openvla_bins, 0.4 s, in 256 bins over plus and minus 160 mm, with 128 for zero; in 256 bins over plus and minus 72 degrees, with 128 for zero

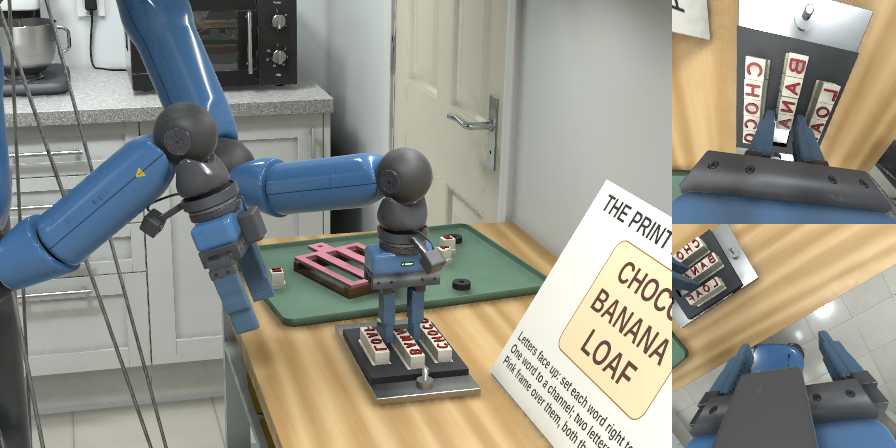R -100 98 1359, 34 91 25, -12 30 -95, 94. L 90 148 1558, 0 95 31, -98 7 -21, 28. Base. Camera 661, 0 -95 -31

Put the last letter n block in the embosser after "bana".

128 128 128 128 128 128 255 121 111 133 128 128 128 76 128 128 128
